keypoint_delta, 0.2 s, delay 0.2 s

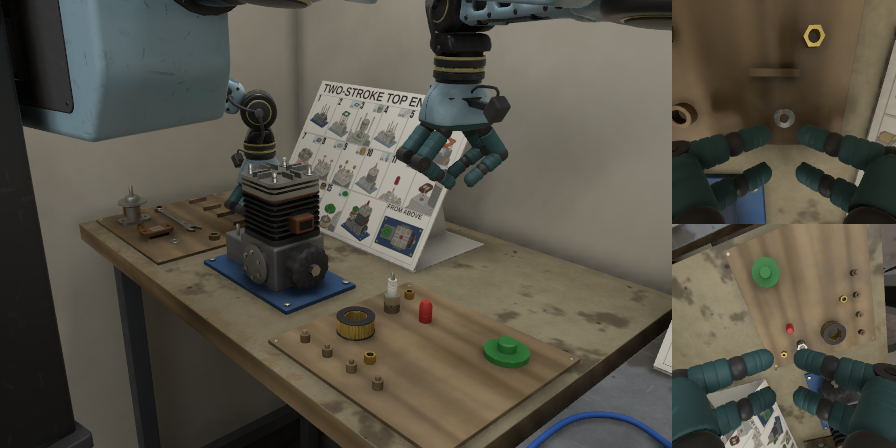R 143 217 722, 0 100 1, -93 0 -38, 14, tips 19 -15 109, 19 15 109, -19 15 109, -19 -15 109. L -142 398 1093, -1 100 0, 76 1 65, 19, tips 19 18 109, 19 -18 109, -19 -18 109, -19 18 109. Base. Camera 412, 0 34 94, 100 0 0

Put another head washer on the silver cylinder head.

R500500500504500502496500498t500500500i500500500m500500500r500500500 L500512500503500503497500497t500500499i500500500m500500500r500500500 B500500500
